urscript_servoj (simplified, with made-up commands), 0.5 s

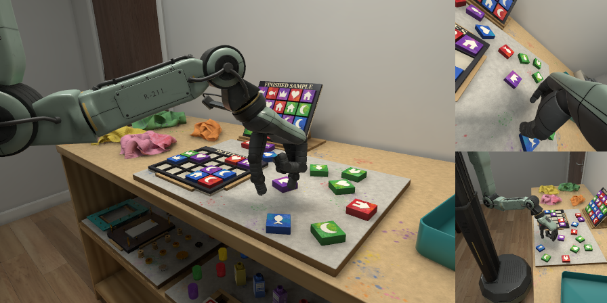R joints 31 -7 112 -2 -72 -13, 448 -224 77, -14 -12 -98, 92 -37 -8, 33, tips 19 20 148, 20 93 150, 8 52 90, -13 48 80. Torso joints 798. Base. Camera -26 -542 348, 68 65 -33, 68 -73 -5
servoj([0.5441, -0.1251, 1.9584, -0.0423, -1.2531, -0.2191])
rq_move(181)
set_thumb([0.019, 0.020, 0.148])
set_index([0.020, 0.093, 0.150])
set_middle([0.008, 0.052, 0.090])
set_ring([-0.013, 0.048, 0.080])
set_torso([0.798])
set_base([0.000, 0.000, 0.0000])

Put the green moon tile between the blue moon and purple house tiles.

servoj([0.8747, -0.0329, 1.8226, 0.1520, -1.1633, -0.2722])
set_index([0.020, 0.092, 0.150])
set_middle([0.007, 0.052, 0.090])
set_ring([-0.013, 0.049, 0.079])
set_base([0.000, 0.000, -0.0002])
